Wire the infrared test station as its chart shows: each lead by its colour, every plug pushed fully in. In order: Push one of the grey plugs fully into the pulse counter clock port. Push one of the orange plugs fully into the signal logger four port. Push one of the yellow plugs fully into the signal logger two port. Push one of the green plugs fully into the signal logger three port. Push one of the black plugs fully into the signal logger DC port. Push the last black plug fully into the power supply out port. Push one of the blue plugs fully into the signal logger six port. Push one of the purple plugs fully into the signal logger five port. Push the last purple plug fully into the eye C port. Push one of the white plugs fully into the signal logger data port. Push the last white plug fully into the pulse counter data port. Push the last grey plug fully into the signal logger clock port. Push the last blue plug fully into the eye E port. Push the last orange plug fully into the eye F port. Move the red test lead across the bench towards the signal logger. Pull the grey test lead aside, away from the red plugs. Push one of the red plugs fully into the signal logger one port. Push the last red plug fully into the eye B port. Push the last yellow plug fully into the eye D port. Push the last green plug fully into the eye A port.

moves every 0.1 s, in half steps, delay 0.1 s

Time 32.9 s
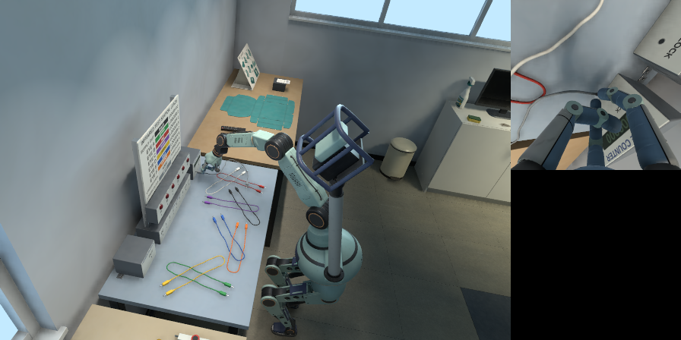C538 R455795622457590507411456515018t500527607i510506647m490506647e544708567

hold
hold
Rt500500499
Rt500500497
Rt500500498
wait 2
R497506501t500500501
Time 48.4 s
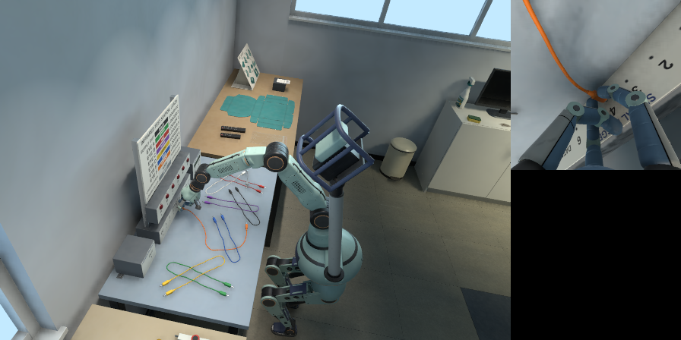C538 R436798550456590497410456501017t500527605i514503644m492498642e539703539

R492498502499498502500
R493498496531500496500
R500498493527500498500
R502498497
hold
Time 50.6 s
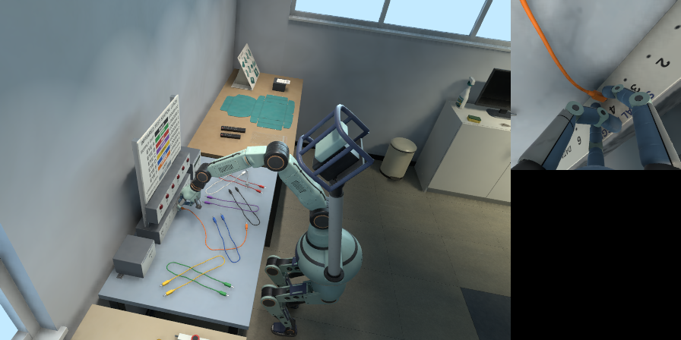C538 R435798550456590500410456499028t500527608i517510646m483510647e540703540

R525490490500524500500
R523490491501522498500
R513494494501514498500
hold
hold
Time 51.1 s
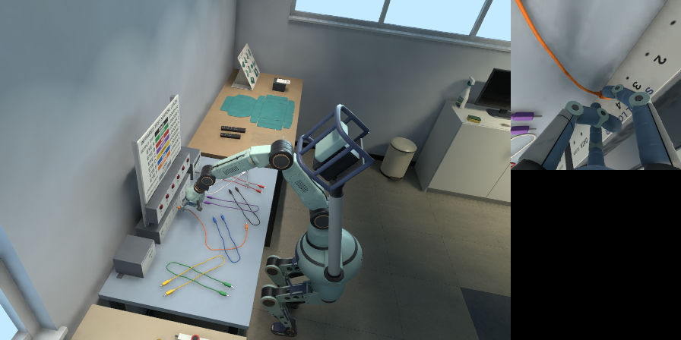C538 R441795548457590508411456515028t500527608i517510646m483510647e544699537

R500500500
Ri492496500m508495500
Ri492496501m508496501
Ri492496500m508496500
Ri494497499m506497499
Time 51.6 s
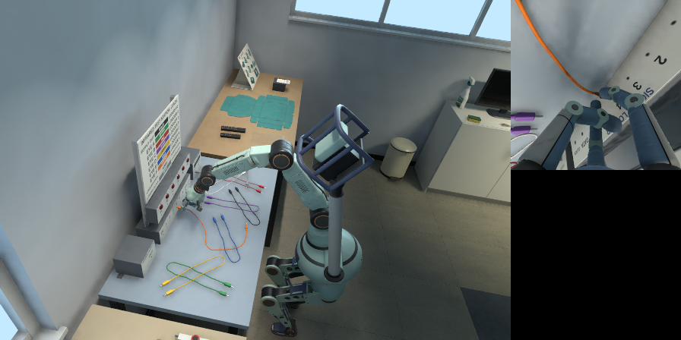C538 R441795548457590508411456515020t500527608i512507647m489506648e544699537

Ri496498499
hold
Ri499499500
hold
Rt500500498
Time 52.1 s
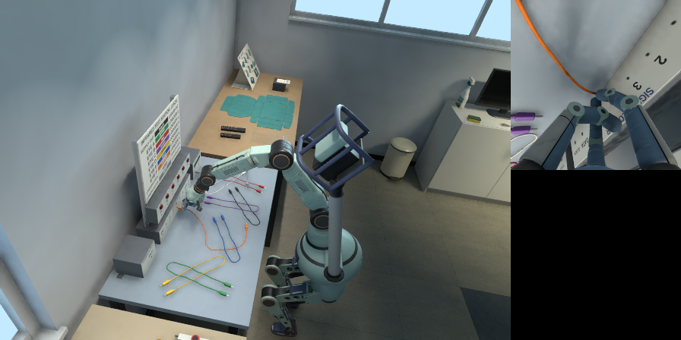C538 R441795548457590508411456515014t500527606i508504647m493504647e544699537

Rt500500497
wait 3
R499506502t500500501
R496512502
R492508502t500500502
R490502501t500500502
R487498501
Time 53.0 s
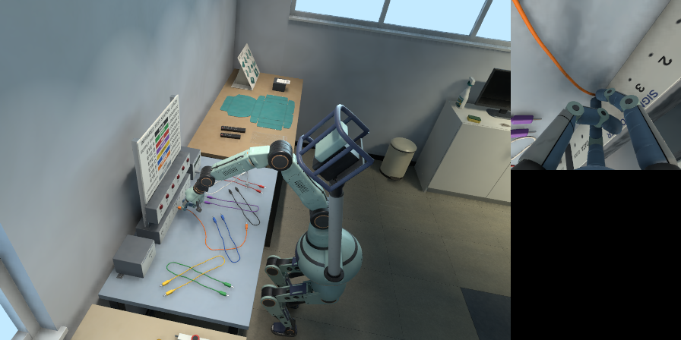C538 R440797549457590508411456515013t500527606i508504647m493504646e543700537

R484496502t500500498i498503500m501502500
R483496504i498506501m501506502
R483498504i497512502m502511503
R484502502i498515503m501516504
R484502502i500516503m499517504
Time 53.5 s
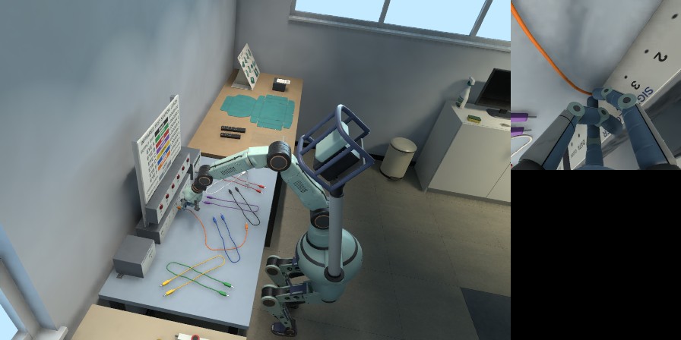C538 R438796549458590508411457515012t500527605i508498645m493498645e542701537

R487502501
Rt500500502i500506501m501506500
R487502501i499509501m501509500
Rt500500503i499512502m501513500
R493502500t500500501i499516503m501516501
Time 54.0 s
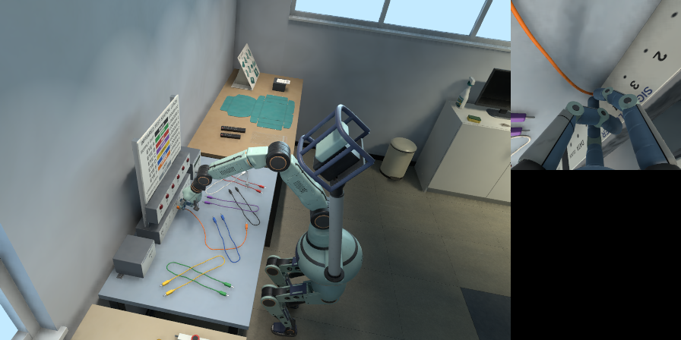C538 R437796549458590508411457515012t500527606i507500645m492499646e541702537

R507502500t500500498i501517504m500516502
R517496499i502518505m500516504
R507470507
R492446516i499493498m501491500
R491462513m501487498
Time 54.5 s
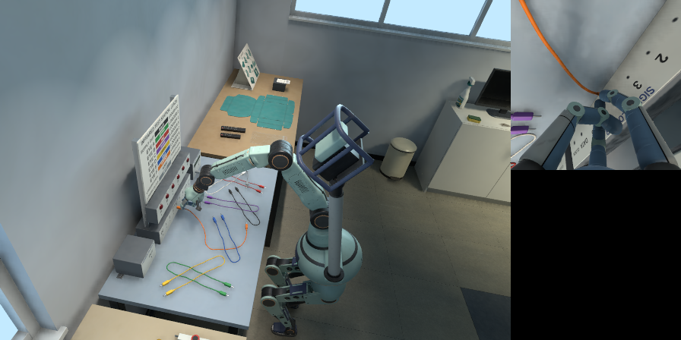C538 R440794549457590508411456515024t500527605i508514649m492515648e544699537

R497488505t500500501i499488497m501489498
Ri499497499m501498499
Rt500500502
Rt500500502i507505500m493505500
Rm493505500
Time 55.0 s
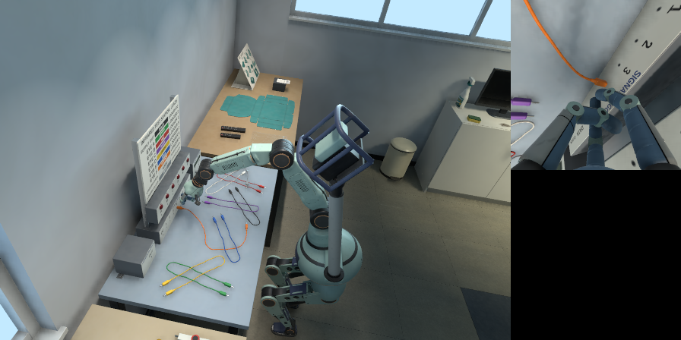C538 R439789551457590508411456515013t500527607i508504647m492503647e545698538

Rt500500498i507505499m493505499
Ri509505500m492505500
hold
hold
hold
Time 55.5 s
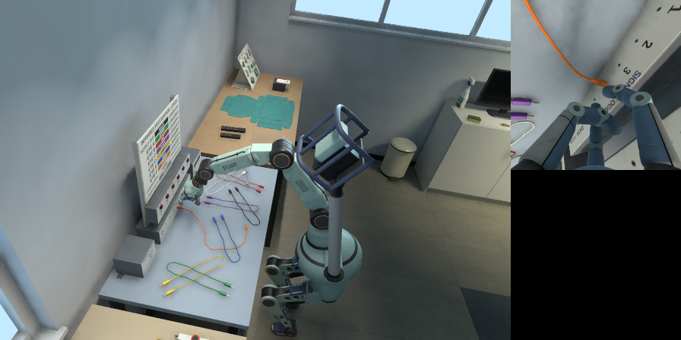C538 R439789551457590508411456515030t500527605i519510646m482510647e545698538

Rt500500501m499501500
hold
Rt500500502
Rt500500502
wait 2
R515492484500496500500
R529484459499492497500
R527482429500484496500
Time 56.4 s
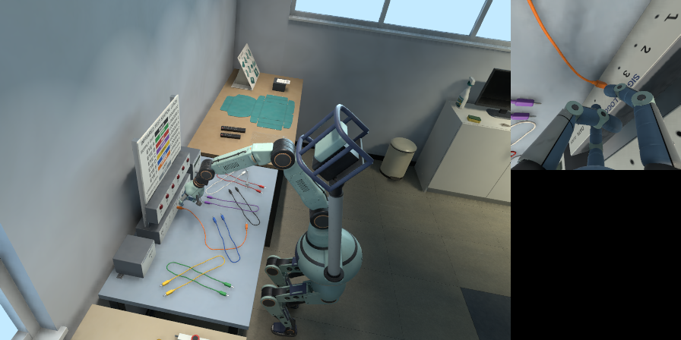C538 R440788550457590507411456514033t500527608i520511647m481511647e546697537

R518486405500474496500
R509490394500470496500
R501492391500472496500
R496494391499472494500
R495498390498472496500
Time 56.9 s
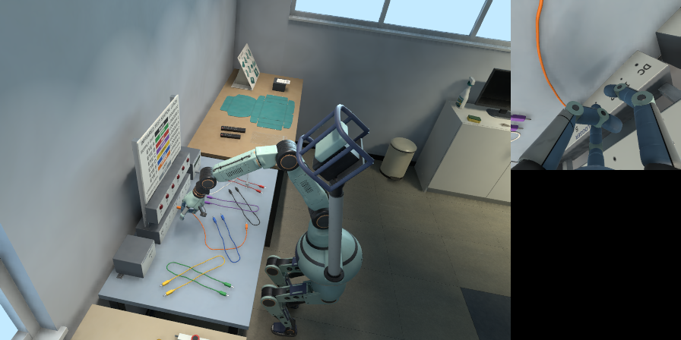C538 R444785524460591499409460493033t500527608i520511647m481511647e549695531

R492500390498472499500
R490500389498472499500
R489502388498472499500
R488504390498472499500
R488506390498472499500
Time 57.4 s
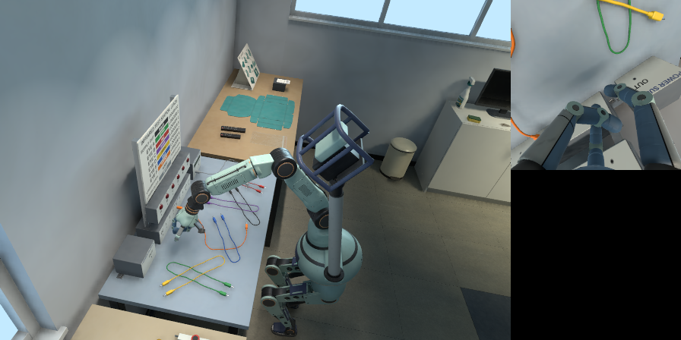C538 R442785491464592488414462467033t500527608i520511647m481511647e544699523

R487510394497472501500
R487514394496472502500
R486516396496472502500
R487524406498474503500
R489530421498476503500
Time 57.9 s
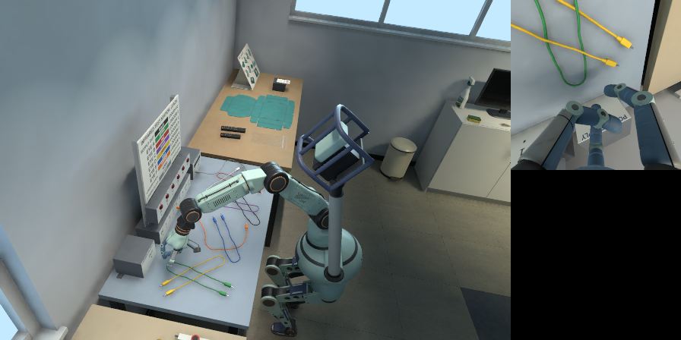C538 R438788461468592477425461446033t500527608i520511647m481511647e536709511

R494530451496484502500
R496526476
R498514492499498502500
R499506497
hold
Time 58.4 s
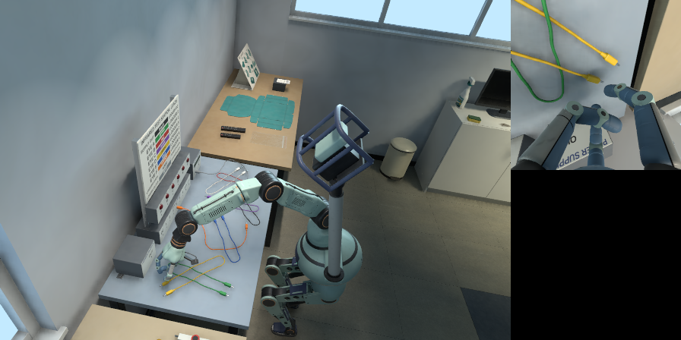C538 R437794452469591473431459440033t500527608i520511647m481511647e531717505

hold
hold
hold
R511522498
R521544497500502500500
R516546498
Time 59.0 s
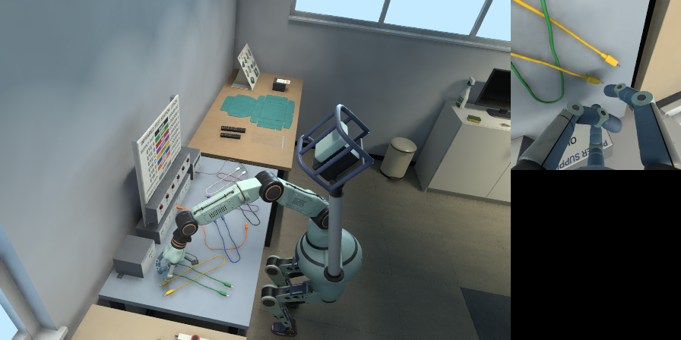C538 R437796451469591473431459440033t500527608i520511647m481511647e532716505

R506536499
R500526500
R500520500
R500512500
R500506500
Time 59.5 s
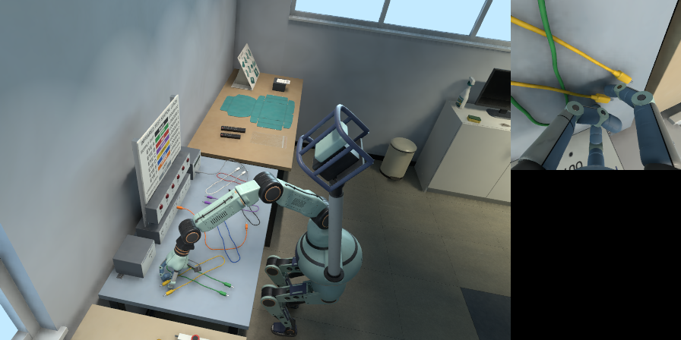C538 R439805451469591474431459441033t500527608i520511647m481511647e531718505

Ri500500501
R500506500i499500501m499499500
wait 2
R497502501501498498500m499499500
R494496501501496498500
Ri501500500m501500500
